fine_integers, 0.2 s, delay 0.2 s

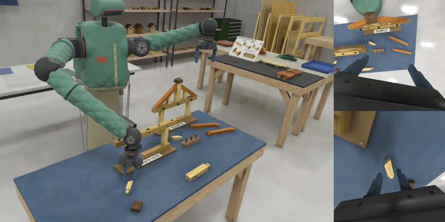R 928 -63 802, 19 -10 -98, 50 87 1, 39. L 530 530 1252, 0 0 -100, 0 100 0, 110. Base. Camera 1867 -348 1651, -81 39 -44, 40 91 8
92808,-6305,80221,7556,28359,-708,3900,52972,53029,125230,-11,-31405,13,11000,0,0,0

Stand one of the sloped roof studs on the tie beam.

92883,-6400,79625,7572,28356,-699,3900,52977,53039,125231,-10,-31398,23,11000,-1,-2,1
